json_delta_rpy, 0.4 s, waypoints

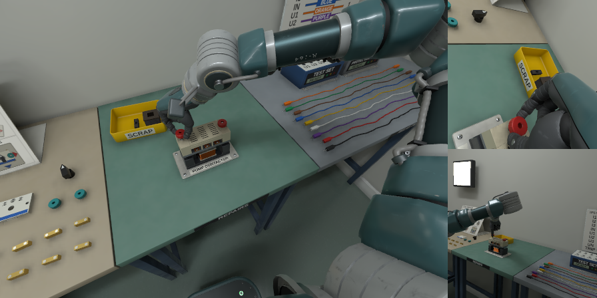R 474 -28 133, 0 0 -100, 69 72 0, 10, tips 15 29 124, 15 63 126, 7 45 63, -10 42 56, -22 42 51. Base. Camera 125 -27 484, 59 -20 -78, -32 -95 0

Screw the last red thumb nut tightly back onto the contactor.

{"arm": {"position": {"x": 0.5, "y": 0.3, "z": -8.7}, "grip": 0.00, "thumb": {"thumb_x": 1.6, "thumb_y": 14.3, "thumb_z": -4.3}, "index": {"index_x": 2.1, "index_y": -14.2, "index_z": -4.7}, "ring": {"ring_x": 0.5, "ring_y": -0.5, "ring_z": 0.7}, "little": {"little_x": 0.4, "little_y": 0.0, "little_z": -0.2}}, "base": {"forward": -0.1, "left": -0.2, "turn_left": 0.0}}
